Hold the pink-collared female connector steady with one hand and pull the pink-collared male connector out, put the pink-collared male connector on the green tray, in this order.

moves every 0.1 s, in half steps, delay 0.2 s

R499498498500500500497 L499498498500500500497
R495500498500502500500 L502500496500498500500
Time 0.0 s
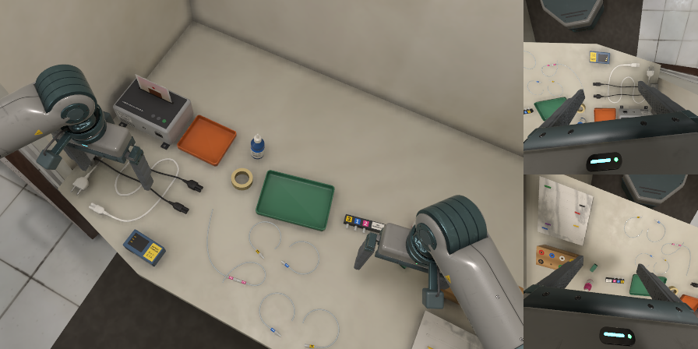C565 R564709298500600500405500532128e588654216 L429705347500600500405500532128e360649298

R488502500501506502493 L507504492499494498493
R477508499502512503500 L515510487499488494500
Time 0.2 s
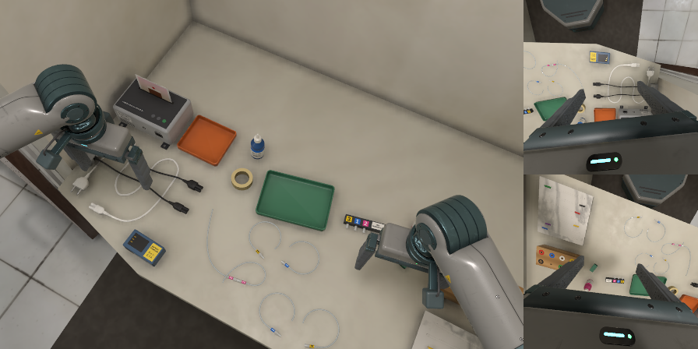C565 R564709298500600500405500532125e588654217 L429705347500600500405500531125e360649298

R464512502501520506489 L525516479498480492489
R451518503502528508500 L536522470496472489500
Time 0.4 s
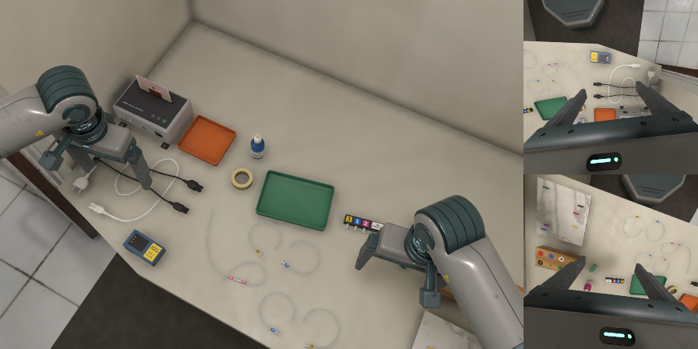C565 R563710298499600500406499534118e588654217 L430705347500600499404501529118e360649298

R438522505501536511489 L545528465493466488489
R431528507502540512500 L552532461492460486500
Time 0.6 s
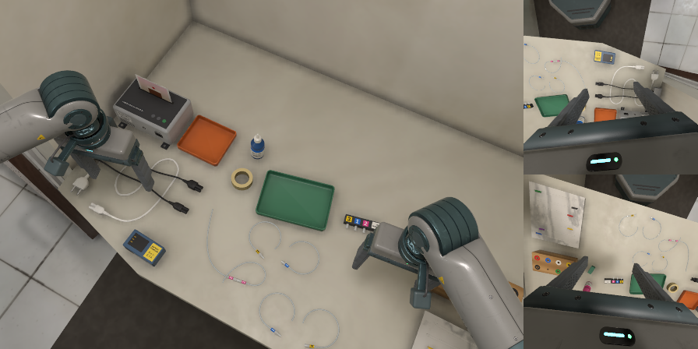C565 R558712298497600501409497542107e588655217 L433708344504600499402504521107e359650299

R426528507502542515489 L555534459489458485489
R424528508502544515500e493508516 L556534457489458485500e504514507
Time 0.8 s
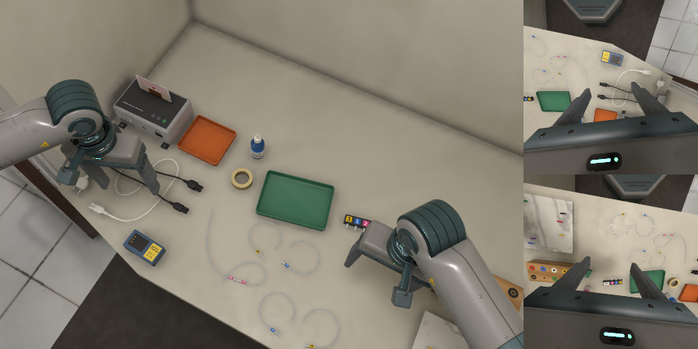C565 R554714299495600502414494550096e588655218 L436710342507600498401508512096e359651299

R423528507500544516488e492506518 L556534457488458486488e506514506
R423528507500544516500 L554534458488458486500e507514508
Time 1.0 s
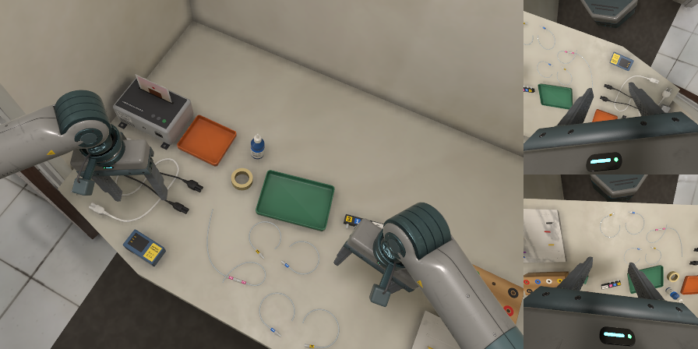C565 R547716300491600503422491561085e588656219 L442713339512599496401512498085e359653299

R423530507497542515489 L555534459485458486489
R424530508497542515500 L555534459485460486500
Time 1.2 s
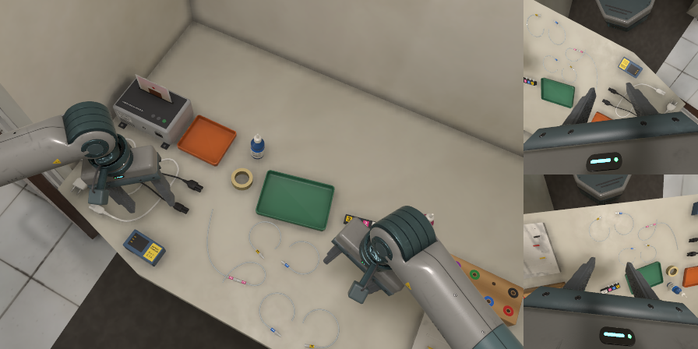C565 R541719300487599505431487572073e587656220 L447716335516598494402515485073e359653300

R424528508495542516489 L557534458483460487489
R423528507496542518500 L557532458483460487500
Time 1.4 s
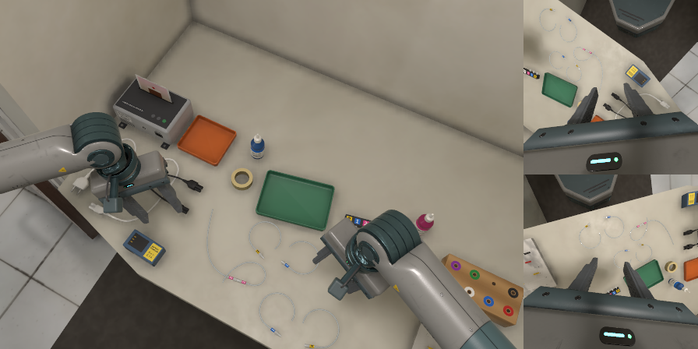C565 R532723301482598506445485582062e586658223 L453720331523597492407519468062e360656301

R425528506496542518489 L556532457481460488489
R425528506494542517500e488510523 L556534457481460488500e514518508
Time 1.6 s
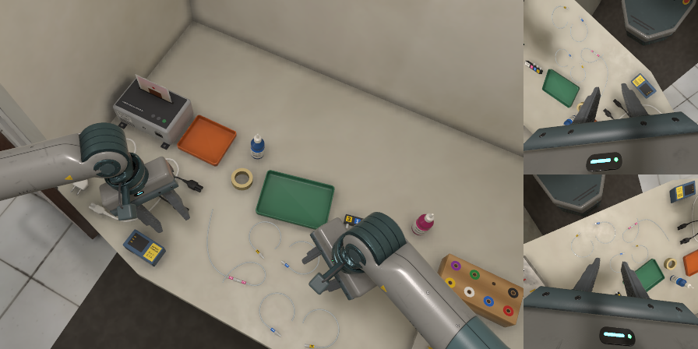C565 R525725302478597507457484589051e585659225 L458724327528596490413520456051e360657302

R426528507494542517490e484508525 L557534458480460489490e514516508
R426530507492542518500 L555536459480460489500
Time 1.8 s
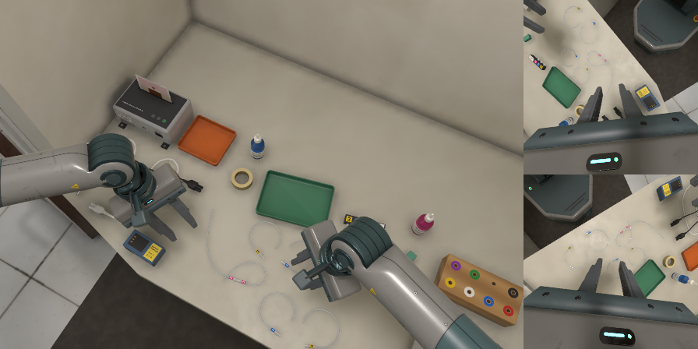C565 R519728303474596509470483594040e584660226 L463727324532594488420521444040e361659302

R428534507492542518495 L553538460478460490495
R431542507492540518500 L549546461478462490500
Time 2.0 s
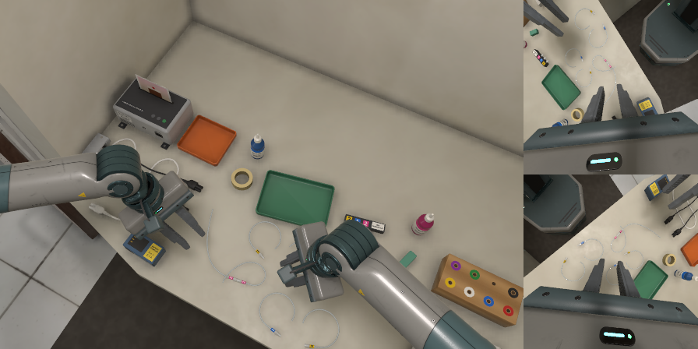C565 R514730304471595510480484597030e583660227 L467729321536593487426520436030e362659303

R435552507490540519500 L548556463478462490500
R443566505489538518500 L543568466476464491500
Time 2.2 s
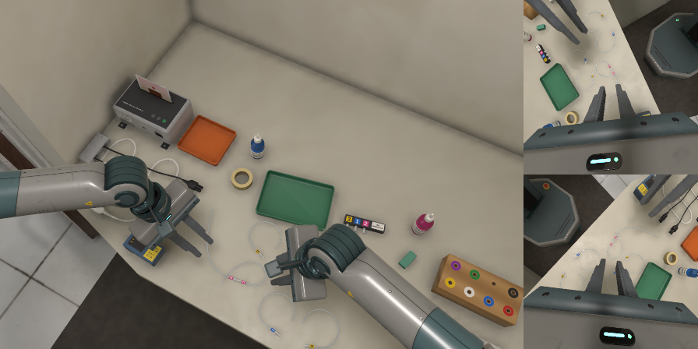C565 R506735305467593512497487599025e582662231 L473734317541590485438516424025e364662304

R449578504489538518500e491542524 L541578470476466491500e515550514
R458580503491534517500e492542523 L534580474477470492500e516550512
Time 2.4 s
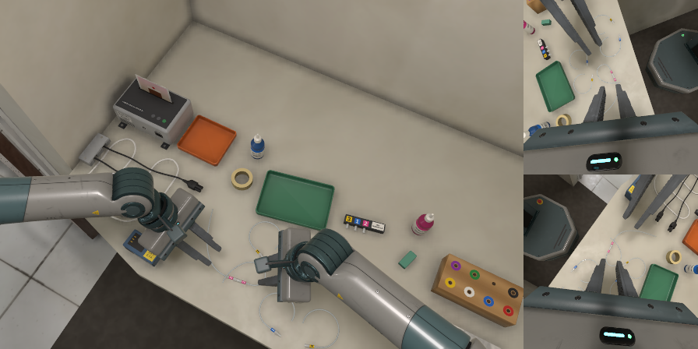C565 R500740305463592513510490599025e581665233 L477740314546588484447512416025e365666305

R464574502491530517500e493542520 L528574477480472493500e513548511
R473558501493522511500e495536516 L521558484485478495500e511540507
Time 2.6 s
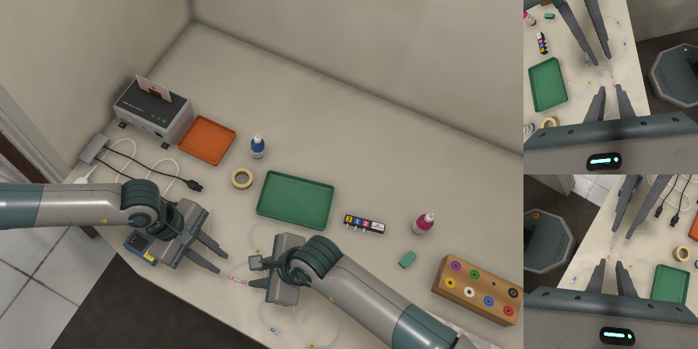C565 R497746306461591514519494598025e580667234 L480746312548586483454508412025e366668306

R481540499495516507500 L515540487488486495500e506532506
R488522500 L508522491494492497500
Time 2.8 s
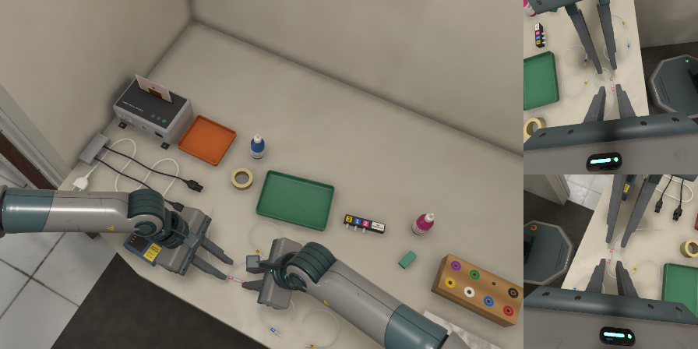C565 R494753306458589515528498596025e579670236 L483752310552584481462503408025e367672307

R495508498499504503500
hold
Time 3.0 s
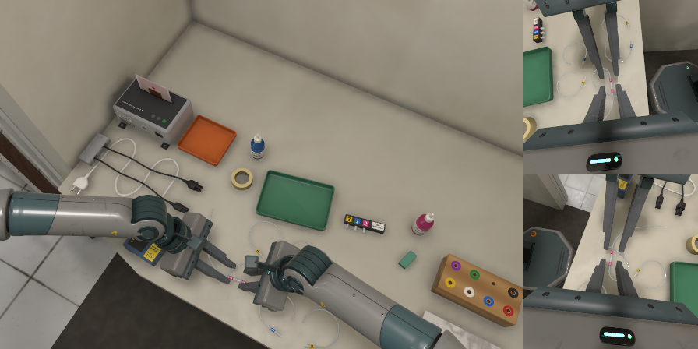C565 R493756306456589515532500595025e579672237 L484756309553582481466500406025e368674307

hold
hold
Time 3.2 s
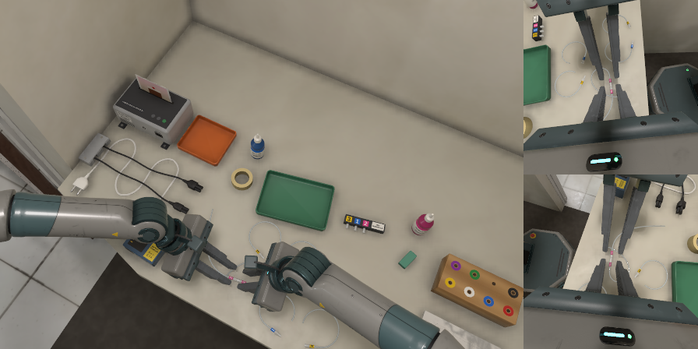C565 R492757306456589515533500594025e579673237 L484757309554582481467500406025e368675307

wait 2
L499496498
R499496498
hold
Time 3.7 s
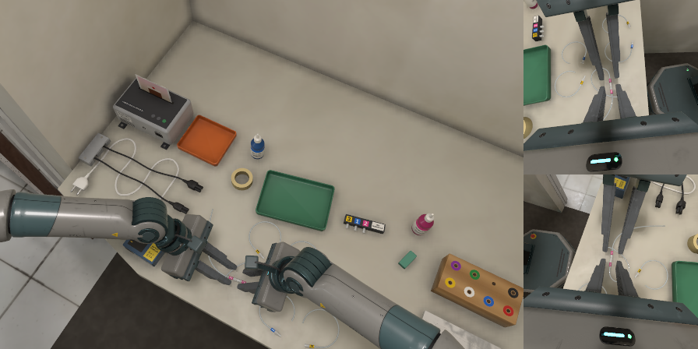C565 R492757306456588515533500594025e579673237 L484757309554582481467500406025e368675307

hold
hold
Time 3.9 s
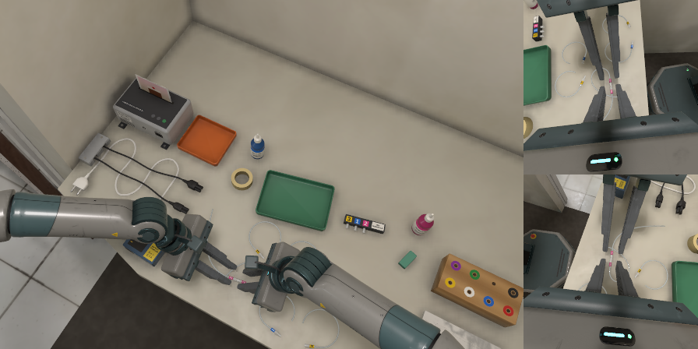C565 R492757306456588515533500594025e579673237 L484757309554582481467500406025e368675307

R496504498 L502504496500500500488
R493512499 L504512495
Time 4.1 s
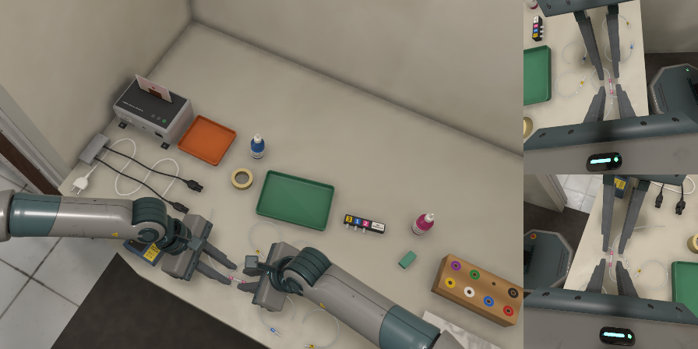C565 R492757306456588515533500594025e579673237 L484757309554582481467500406025e368675307

R491524500 L508524493
R490530503 L509528495
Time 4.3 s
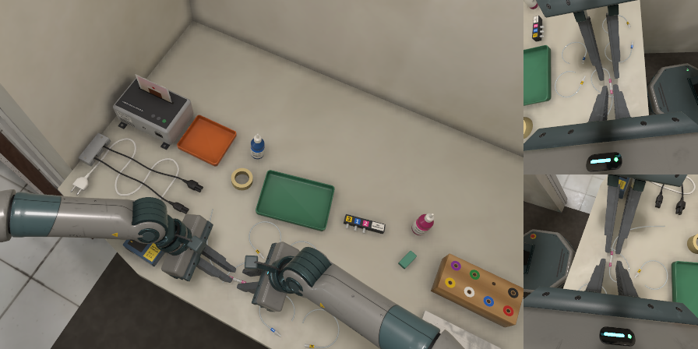C565 R492757306456588515533500594025e579673237 L484757309554582481467500406013e368675307

R494526501 L507526496
R497516499 L502518496
